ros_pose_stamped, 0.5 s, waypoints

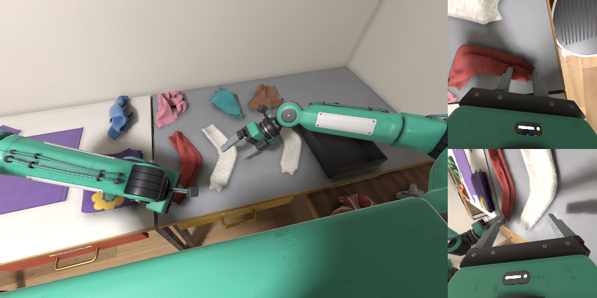R 481 -133 881, -2 74 -67, 11 -67 -74, 109. L 394 83 825, 23 -13 -96, -83 49 -27, 42. Base. Head -12 54. Camera 126 -16 1412, 57 -12 -81, -21 -98 0
right_pose: {position: {x: 0.4806, y: -0.1330, z: 0.8814}, orientation: {x: -0.913, y: -0.053, z: -0.015, w: 0.404}}
right_gripper: {position: 0.1089}
left_pose: {position: {x: 0.3939, y: 0.0833, z: 0.8250}, orientation: {x: -0.493, y: 0.859, z: -0.117, w: 0.067}}
left_gripper: {position: 0.0424}
base: {forward: 0.0000, left: 0.0000, turn_left: 0.000}
head: {pan: -0.211, tilt: 0.942}

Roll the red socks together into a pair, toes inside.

right_pose: {position: {x: 0.4805, y: -0.1320, z: 0.8815}, orientation: {x: -0.913, y: -0.053, z: -0.015, w: 0.404}}
left_pose: {position: {x: 0.3944, y: 0.0844, z: 0.8173}, orientation: {x: -0.493, y: 0.859, z: -0.117, w: 0.067}}
base: {forward: 0.0001, left: 0.0000, turn_left: 0.000}
